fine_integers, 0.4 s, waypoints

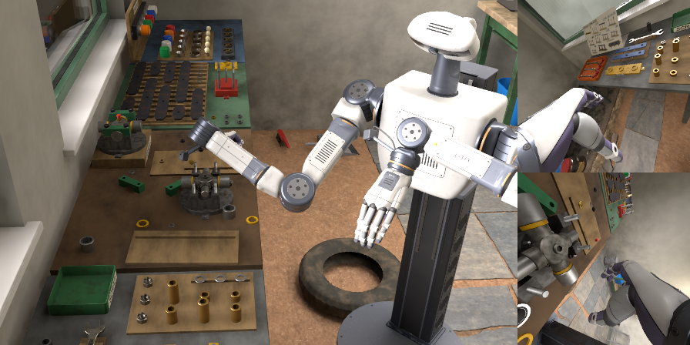R 280 -527 147, -45 43 -79, -66 -75 -3, 74, tips 15 4 125, 24 92 126, 6 94 125, -10 40 66, -21 39 59. L 476 74 302, 0 0 -100, -100 0 0, 96, tips 15 12 123, 21 -106 124, 4 -106 125, -13 -107 122, -28 -104 102. Base. Camera 1435 559 1085, -64 -56 -52, -66 75 1
28002,-52724,14723,-25756,9572,8769,7443,1469,370,12490,2370,9235,12589,605,9393,12539,-993,3988,6584,-2108,3910,5947,47585,7351,30207,22211,-22203,2,9600,1506,1198,12309,2109,-10566,12423,399,-10620,12530,-1254,-10687,12155,-2815,-10438,10221,0,0,0

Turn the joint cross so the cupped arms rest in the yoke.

31756,-57079,13774,-28297,5050,6737,6486,1569,1190,12483,2362,8912,12556,603,8721,12541,-993,3988,6484,-2145,3912,5881,47584,7334,30197,22214,-22201,3,9600,1506,1197,12309,2109,-10566,12423,399,-10620,12529,-1253,-10687,12155,-2815,-10438,10221,6,-3,0
